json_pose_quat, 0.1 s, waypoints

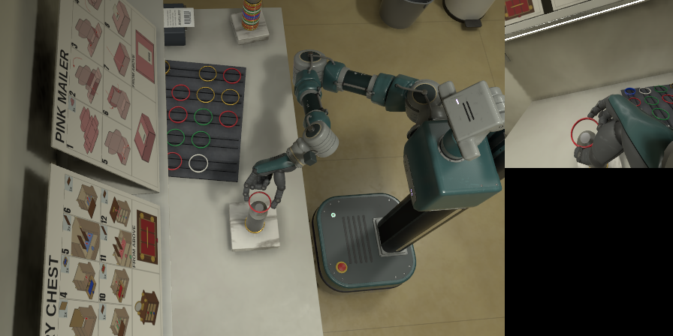R 528 54 230, 27 71 -65, 94 -35 0, 37, tips 15 11 124, 15 81 125, 6 44 68, -10 41 60, -21 40 54. Base. Camera 687 458 1514, -11 -36 -93, -99 10 8
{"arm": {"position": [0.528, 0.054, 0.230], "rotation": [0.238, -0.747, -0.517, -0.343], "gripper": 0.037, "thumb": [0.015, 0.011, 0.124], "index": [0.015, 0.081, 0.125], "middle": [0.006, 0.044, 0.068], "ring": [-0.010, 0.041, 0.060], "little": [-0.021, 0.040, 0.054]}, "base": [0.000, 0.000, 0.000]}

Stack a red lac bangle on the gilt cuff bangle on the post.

{"arm": {"position": [0.526, 0.060, 0.222], "rotation": [0.238, -0.747, -0.517, -0.344], "gripper": 0.022, "thumb": [0.015, 0.015, 0.124], "index": [0.015, 0.076, 0.125], "ring": [-0.010, 0.040, 0.061], "little": [-0.021, 0.040, 0.055]}, "base": [0.000, -0.001, -0.001]}
